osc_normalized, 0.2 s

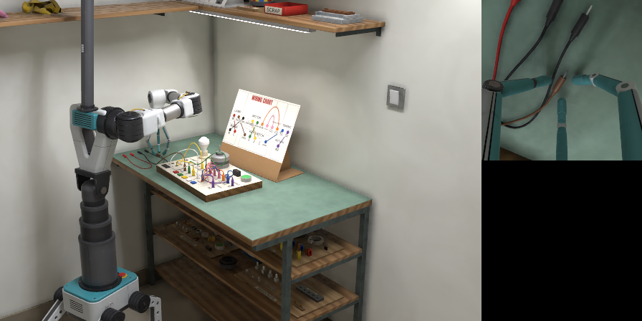R 572 126 839, 0 0 -100, 96 -29 0, 37, tips 0 -25 199, 21 13 199, -22 13 199. Base. Camera -1764 -2046 1935, 77 54 -34, 58 -82 0

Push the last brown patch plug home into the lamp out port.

[0.001, -0.003, -0.023, 0.000, 0.000, 0.000, 0.58, 0.000, 0.000, 0.000, 0.000, 0.000, 0.000, 0.000, 0.000, 0.000, 0.000, 0.000, 0.000]
